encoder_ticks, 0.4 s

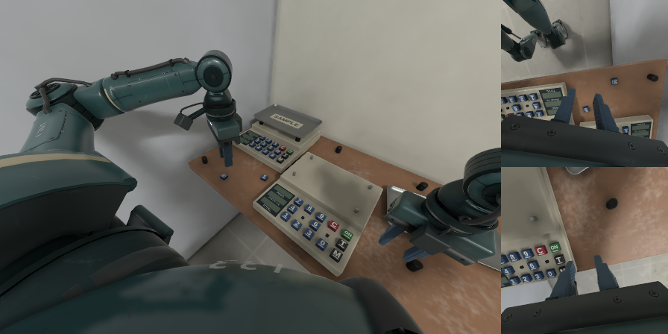R joints 87 43 -85 121 -91 94 90, 372 -134 140, 1 0 -100, -20 -98 -1, 34. L joints 90 72 -77 125 100 -102 22, 350 289 197, -2 -1 -100, 53 85 -2, 32. Torso joints 383. Base. Camera 98 45 495, 60 39 -70, 55 -84 0
3038,2534,1085,3429,1015,3113,3070,34,3077,2862,1177,3469,3181,892,2301,32,383,0,0,2048

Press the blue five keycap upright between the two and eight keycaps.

3086,2740,1148,3542,1117,3167,2985,34,2978,2738,1111,3325,3040,1005,2453,32,387,0,0,2048
